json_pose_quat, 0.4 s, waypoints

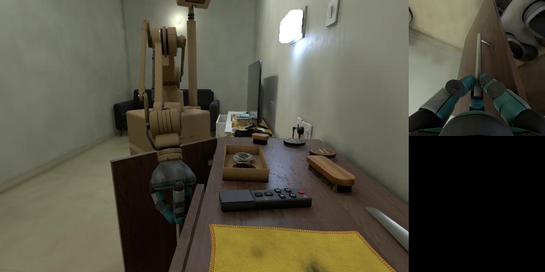R 714 -368 721, 44 -15 -89, 65 73 20, 9, tips 0 -12 119, 14 8 122, -14 8 122. Camera 1115 -592 1027, -77 59 -26, 61 79 -1
{"arm": {"position": [0.714, -0.368, 0.721], "rotation": [0.238, 0.365, 0.900, 0.012], "gripper": 0.009, "thumb": [0.000, -0.012, 0.119], "index": [0.014, 0.008, 0.122], "middle": [-0.014, 0.008, 0.122]}}

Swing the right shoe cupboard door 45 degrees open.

{"arm": {"position": [0.680, -0.417, 0.721], "rotation": [0.249, 0.296, 0.922, 0.023], "gripper": 0.006, "thumb": [0.000, 0.006, 0.104], "index": [-0.014, -0.008, 0.095], "middle": [0.013, -0.007, 0.096]}}
